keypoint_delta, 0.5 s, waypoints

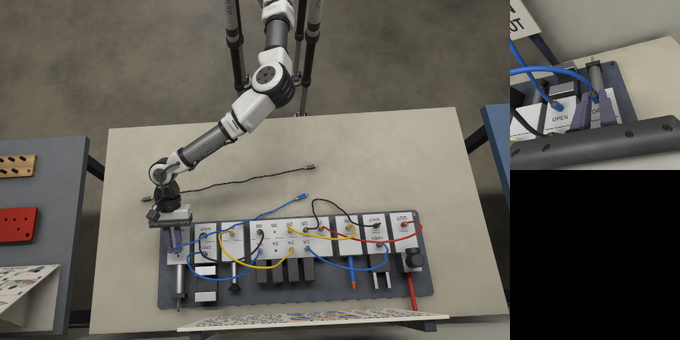R -270 1011 125, 4 57 -82, -100 1 -5, 14. Base. Camera 1110, -4 94 33, 100 4 0

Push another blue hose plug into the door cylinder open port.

R500503497486500500513500501 B500500500
